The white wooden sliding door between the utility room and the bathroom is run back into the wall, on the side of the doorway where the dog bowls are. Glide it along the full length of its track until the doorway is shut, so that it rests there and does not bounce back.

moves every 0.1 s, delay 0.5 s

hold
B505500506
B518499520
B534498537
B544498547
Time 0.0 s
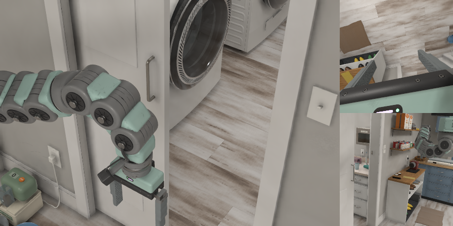C540 R482753462500600500418500557110e435686487

B544498548
B535498539
B520498523
hold
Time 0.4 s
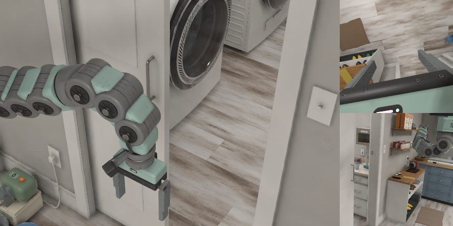C540 R486753477500600500414500552110e437686499

hold
hold
hold
hold
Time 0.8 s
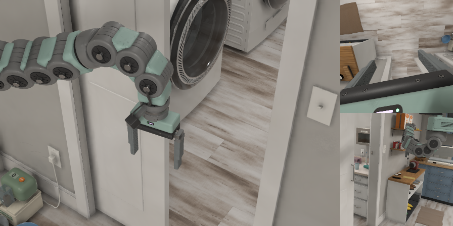C540 R491753510500600500409500541110e440686526

hold
R505502511502500499460e500504503
R510505524504501498460e502507505
R515509538507501496460e501512508
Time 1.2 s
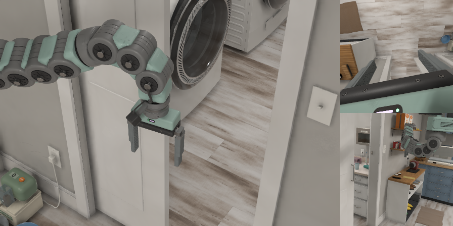C540 R491753508500600500409500541110e440686525

R519512548509501495500e502515509
R520513553510501494460
R518514555511501494462
R516513557512501493500
R515514556512502492500
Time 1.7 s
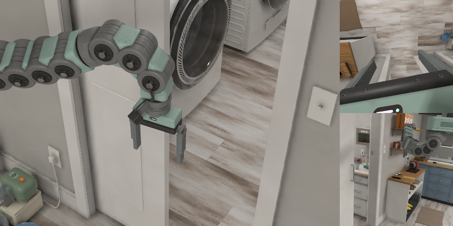C540 R494755515502600503409500542106e441689527

R512515556512502492500
R510514555512502493500
R506511544510501494500
R504508531508501494500
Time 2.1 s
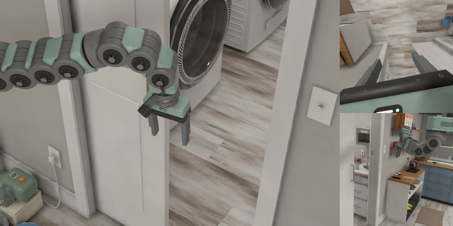C540 R502761538509598517410501543070e441691532

R504506524507502495500
R503506524506501496500
R501507524506501496500
R499509526507501495500
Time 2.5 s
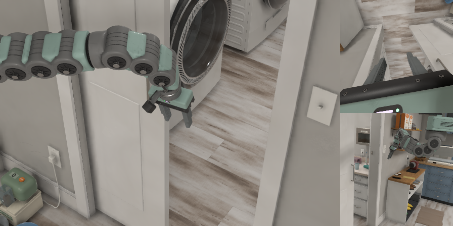C540 R507767561518593532411502546055e438694537

R497509527508502494500
R495508529508502493500
R493509530509502492500
R491511533511503490500
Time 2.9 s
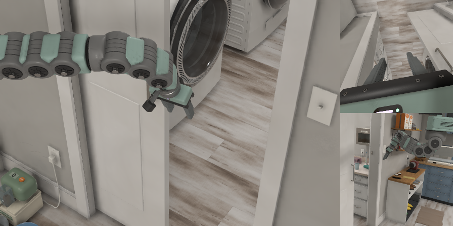C540 R509769571524588541412502547055e436697540

R487513536514504489500
R480515539516505486500
R472518542519507483500
R463518541522509480500
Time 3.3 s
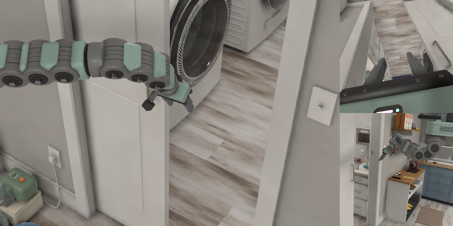C540 R508773584527584548412501548055e434707544

R455518536524512477500
R447517529526516473500
R437518529530519470500
R419525536535521467500e532563442
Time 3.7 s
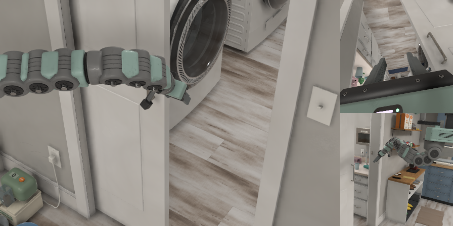C540 R505779601527577558411496546055e431718549

R408525531535528466500
R415515514528541469500
R424515501516551476500
R434512491503552484500
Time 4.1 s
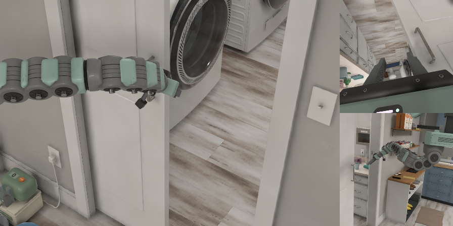C540 R499784615522570568409490540055e431724551

hold
hold
hold
hold
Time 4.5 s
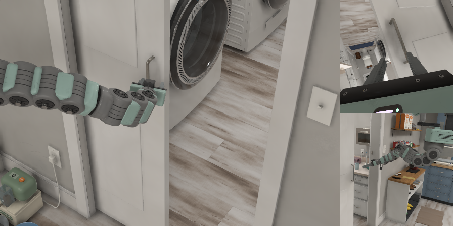C540 R483792631513527595402489516055e436738539

hold
hold
R500500500500500500500
hold
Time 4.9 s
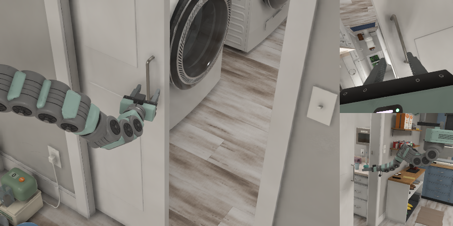C540 R482795629522518596403492524055e437740536

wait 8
B499502500
B494511500
B488525500
B482537501
B480541501
B482536500
B488524500
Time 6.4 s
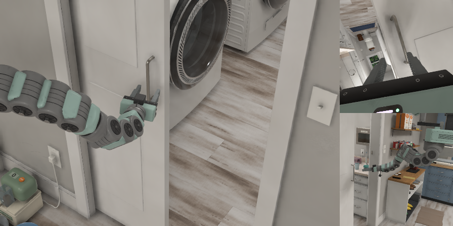C540 R482795629522518596403492524055e435740536

B495510500
hold
hold
hold
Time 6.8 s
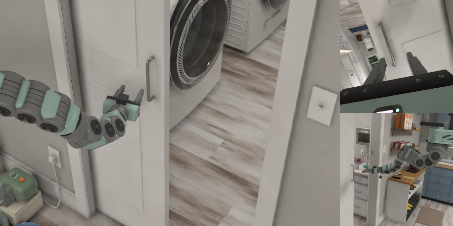C540 R463796628522518596403491524055e416740536

hold
hold
R506502508499502500500
R514505516499505499500
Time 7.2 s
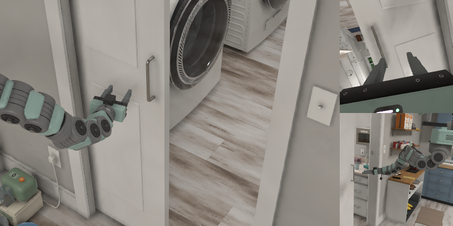C540 R459795628522518596403492524055e413740535

R519507523497509499500
R523507525496513498500
R525508527495517498500
R525510526495518498500
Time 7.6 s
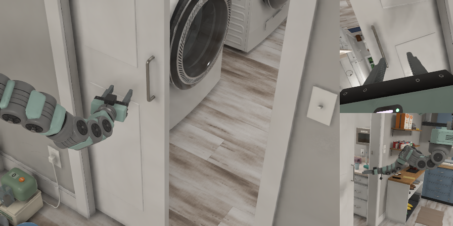C540 R460796629523519596403492525055e413740537

R524505525496517498500
R521504523496514498500
R517503522497509498500
R515503520499506499460
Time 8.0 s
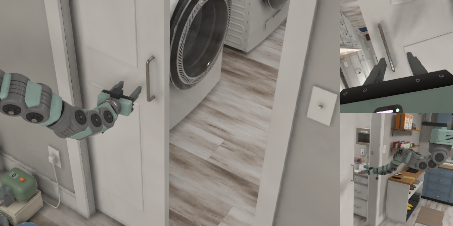C540 R469800639538523590408495540055e407744553

R513503517500504500460
R509502516500502500460
R507501511500501500460
R505499507501500500460
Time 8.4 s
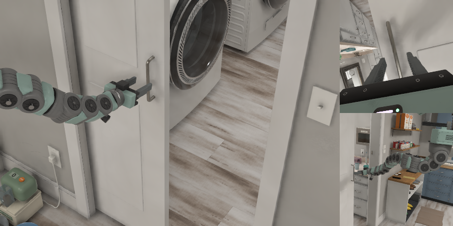C540 R478803650553526581416500554055e400750568

R503499504501500500467
hold
hold
hold
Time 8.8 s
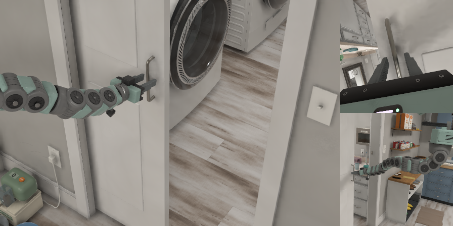C540 R482804656555527579418500557033e401755573

R499500500500500500500
hold
hold
B500499500
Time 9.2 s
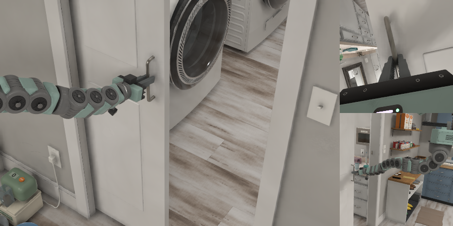C540 R483804657555526579418500557012e401757573

B499495500
R500500500 B498487500
B496478500
B494468500
B493460499
B492453498
B491447499
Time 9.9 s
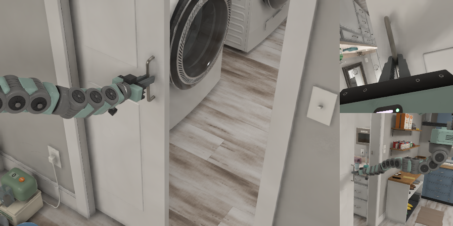C540 R483804657555526580418500557011e402756572

B490441500
B489437500
B488435500
B488435501
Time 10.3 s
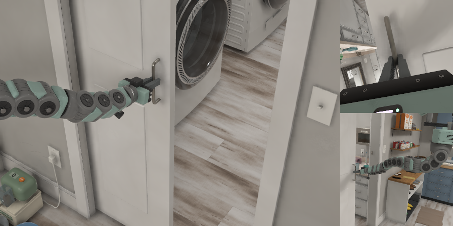C540 R493804650553526581416500555012e416756563

B489435501
B489436500
B489438500
B490442500
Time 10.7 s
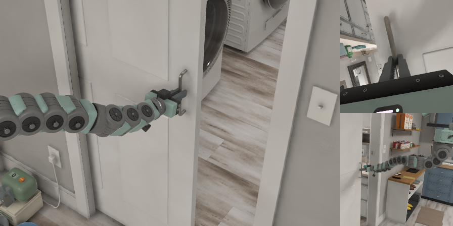C540 R517804633554526580417500556011e440756546

B491447500
B492453500
B493461501
B494469501
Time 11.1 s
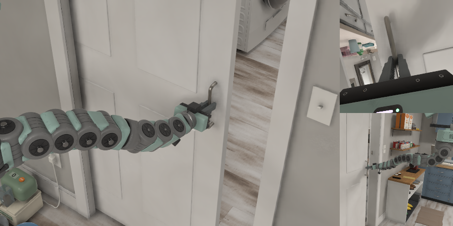C540 R541804616554526580417500556011e464756530

B496477500
B498486500
hold
hold
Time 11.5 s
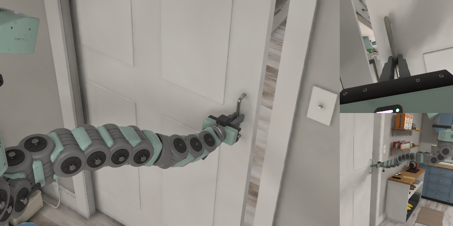C540 R562804602554526580417500556011e482757517

hold
hold
hold
R500499501500500500500
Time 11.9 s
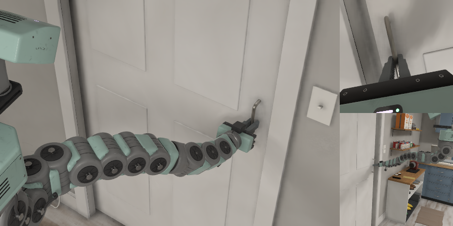C540 R569804597555526580417500556011e488757513

R502499499
R504499498
R506499497
R508499496
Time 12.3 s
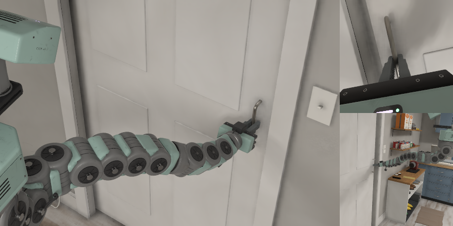C540 R569804597555526579418500557011e488757513

R509499495
R510499494
R511499493
R511499493
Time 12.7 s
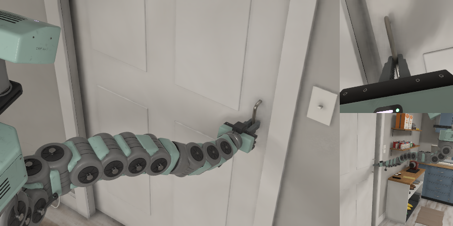C540 R570804597555526580418500557011e488757513

R511499493
R510499494
R509499494
R510499494
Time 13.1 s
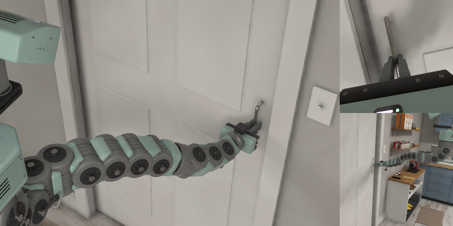C540 R571804595554526580417500556011e490757512

R511499493
R502499500500500500500
R502499500500501500500
hold
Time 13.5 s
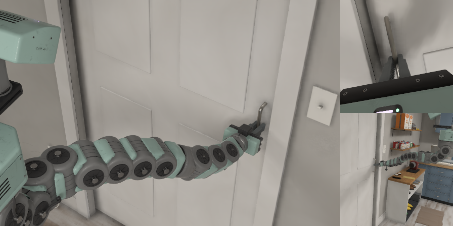C540 R573804594554526580417500556011e492757511

hold
hold
hold
R501499500500500500500
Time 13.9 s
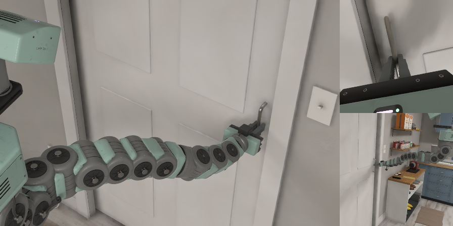C540 R573804594554526580417500556011e492757511

hold
hold
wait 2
R501499500500500500516
hold
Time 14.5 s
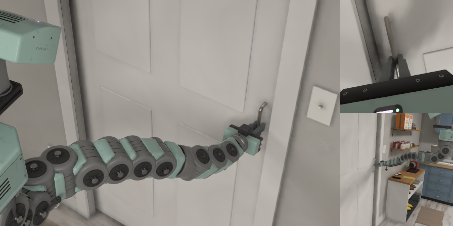C540 R573804594554526580417500556011e492757511

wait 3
R499501500
R497501496500501500500
R492500487
R486501478501499500500
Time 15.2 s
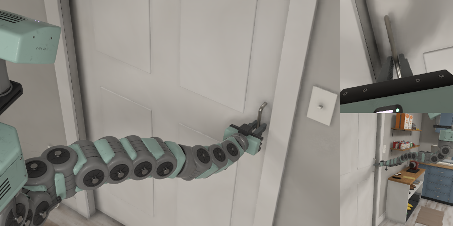C540 R574804594554526580417500556027e492757511

R480503472502495499500
R476504470503491498540e499496472
R474506470504488498540e510497465
R474507470504486498540e517501462
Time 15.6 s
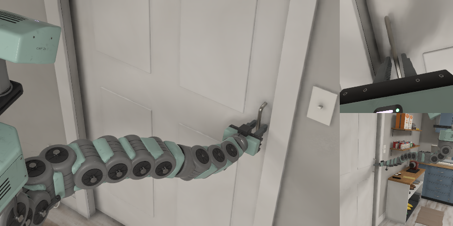C540 R572804592555526580417500556027e490756510

R475507472505484498540e518507463
R479503477505485498540e520508468
R484504480504488498540e518508474
R489502487503491499540
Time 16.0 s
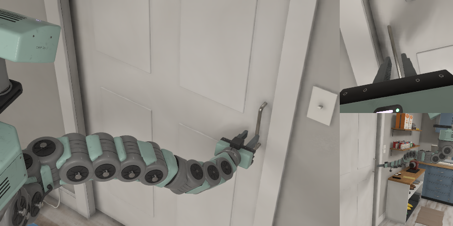C540 R563805579547522586412500548027e488754499

R494500494502495500540
R498500499501498500540
R500500500500499500538
hold
